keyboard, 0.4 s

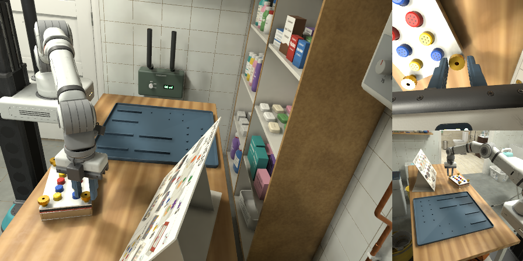R -231 537 558, 0 100 0, 99 0 -13, 30. Base. Camera 614, 5 50 86, 99 -10 0

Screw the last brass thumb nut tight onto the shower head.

> r1 x12
